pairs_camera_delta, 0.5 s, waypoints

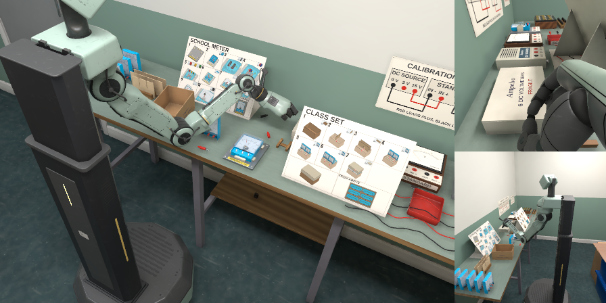R 276 -176 1721, 45 31 84, 70 45 -55, 0, tips 22 42 128, 25 68 130, 8 53 77, -13 51 69. Base. Camera 1947, 2 -73 -68

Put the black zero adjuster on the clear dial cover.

position x=-77 y=+60 z=-72 rotation rx=-0.3 ry=+7.7 rz=+8.3 thumb thumb_x=+1 thumb_y=+3 thumb_z=-2 index index_x=+1 index_y=-4 index_z=-2 middle middle_x=+0 middle_y=+0 middle_z=+0 ring ring_x=+0 ring_y=+0 ring_z=+0
